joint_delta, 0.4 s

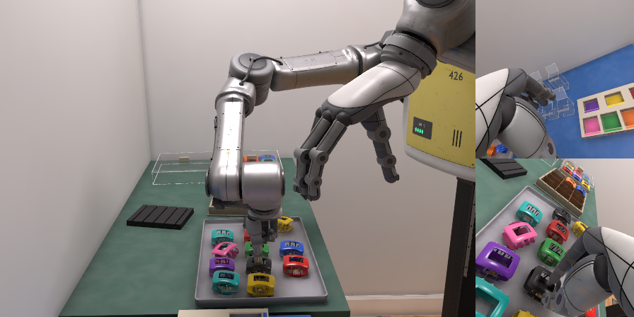R joints 90 22 -103 73 -79 99 2, 535 -55 65, 0 0 -100, -43 -90 0, 6, tips 16 35 134, 17 67 135, 7 47 80, -11 43 72. L joints 51 74 -21 132 71 -96 60, 567 319 365, 0 0 -100, -100 0 0, 104, tips 9 10 133, 25 -112 135, 7 -113 135, -11 -113 131. Torso joints 683. Base. Camera 887 803 566, -32 -90 -29, -94 35 -2

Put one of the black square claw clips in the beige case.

R481488491483488486497501t500500500i500500500m500500500r500500500 B500500500
